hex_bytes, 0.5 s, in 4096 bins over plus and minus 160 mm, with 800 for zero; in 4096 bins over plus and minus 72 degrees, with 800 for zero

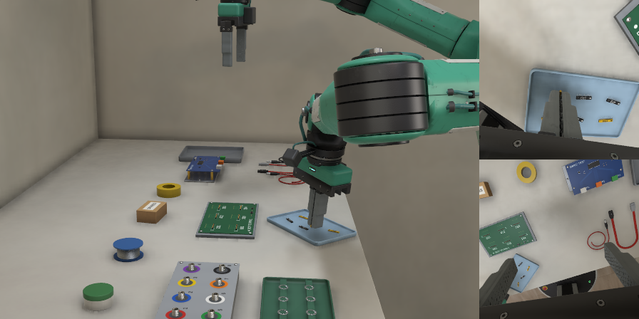R -10 120 1368, 0 100 0, 25 0 97, 110. L 148 395 1073, -7 99 9, -54 -12 84, 1. Camera 1231, 0 25 97, 100 -1 0

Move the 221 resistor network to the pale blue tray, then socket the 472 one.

8008008008008008000008107C98A5800800800FF1
